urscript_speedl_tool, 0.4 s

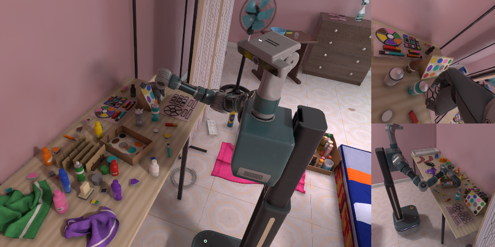R -87 820 1257, 13 99 6, -41 0 91, 17, tips 15 24 124, 15 69 125, 6 44 74, -10 40 66, -21 39 59. Base. Camera 988, 5 61 79, 100 -9 0

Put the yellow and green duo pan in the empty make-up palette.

speedl(in_tool([0.000, 0.000, 0.000, 0.00, 0.00, 0.00]), a=5)
rq_move(208)
set_thumb([0.000, 0.000, 0.000])
set_index([0.000, 0.000, 0.000])
set_middle([0.000, 0.000, 0.000])
set_ring([0.000, 0.000, 0.000])
set_little([0.000, 0.000, 0.000])
set_base([-0.028, 0.286, 0.177])
